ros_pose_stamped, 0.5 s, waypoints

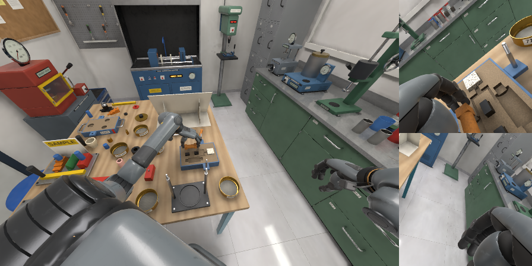R 500 -216 1109, 0 1 -100, 97 26 0, 26, tips 16 26 124, 25 68 125, 6 68 124, -13 40 66. L 541 333 941, 1 0 -100, -62 78 0, 68, tips 17 -2 124, 27 -87 125, 6 -86 125, -14 -43 56. Base. Head 29 44. Camera 121 40 1539, 62 35 -70, 49 -87 0
right_pose: {position: {x: 0.5001, y: -0.2159, z: 1.1089}, orientation: {x: -0.609, y: -0.793, z: -0.002, w: 0.002}}
right_gripper: {position: 0.0257}
right_thumb: {thumb_x: 0.0165, thumb_y: 0.0256, thumb_z: 0.1235}
right_index: {index_x: 0.0254, index_y: 0.0678, index_z: 0.1249}
right_middle: {middle_x: 0.0056, middle_y: 0.0677, middle_z: 0.1244}
right_ring: {ring_x: -0.0131, ring_y: 0.0404, ring_z: 0.0664}
left_pose: {position: {x: 0.5409, y: 0.3327, z: 0.9413}, orientation: {x: -0.330, y: 0.944, z: 0.000, w: 0.005}}
left_gripper: {position: 0.0675}
left_thumb: {thumb_x: 0.0167, thumb_y: -0.0025, thumb_z: 0.1236}
left_index: {index_x: 0.0272, index_y: -0.0866, index_z: 0.1247}
left_middle: {middle_x: 0.0056, middle_y: -0.0864, middle_z: 0.1246}
left_ring: {ring_x: -0.0136, ring_y: -0.0430, ring_z: 0.0563}
base: {forward: 0.0000, left: 0.0000, turn_left: 0.000}
head: {pan: 0.511, tilt: 0.774}

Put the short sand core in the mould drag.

right_pose: {position: {x: 0.5011, y: -0.2156, z: 1.1087}, orientation: {x: -0.609, y: -0.793, z: -0.002, w: 0.002}}
right_thumb: {thumb_x: 0.0166, thumb_y: 0.0255, thumb_z: 0.1235}
right_index: {index_x: 0.0252, index_y: 0.0679, index_z: 0.1248}
right_middle: {middle_x: 0.0056, middle_y: 0.0677, middle_z: 0.1243}
right_ring: {ring_x: -0.0132, ring_y: 0.0404, ring_z: 0.0666}
left_pose: {position: {x: 0.5507, y: 0.3306, z: 0.9259}, orientation: {x: -0.323, y: 0.946, z: 0.003, w: 0.004}}
left_gripper: {position: 0.0529}
left_thumb: {thumb_x: 0.0168, thumb_y: -0.0131, thumb_z: 0.1240}
left_index: {index_x: 0.0292, index_y: -0.0825, index_z: 0.1248}
left_middle: {middle_x: 0.0036, middle_y: -0.0804, middle_z: 0.1238}
left_ring: {ring_x: -0.0135, ring_y: -0.0430, ring_z: 0.0562}
base: {forward: 0.0000, left: 0.0000, turn_left: -0.001}
head: {pan: 0.509, tilt: 0.774}
